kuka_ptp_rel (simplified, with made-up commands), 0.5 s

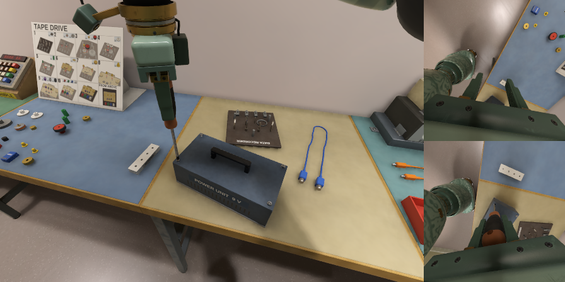R joints 137 -6 -100 67 -91 111 -68, 486 81 1074, 0 1 -100, 98 20 0, 33. L joints 148 64 -101 101 -127 152 -113, 439 361 1123, -1 -1 -100, 100 0 -1, 50. Torso joints 214. Base. Head 0 43. Camera 205 0 1252, 73 0 -68, 0 -100 0

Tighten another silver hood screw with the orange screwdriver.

R: PTP_REL {A1 0.03, A2 -0.26, A3 -0.28, A4 -0.57, A5 -0.15, A6 0.35, A7 57.29}
R: GRIP(0.0)
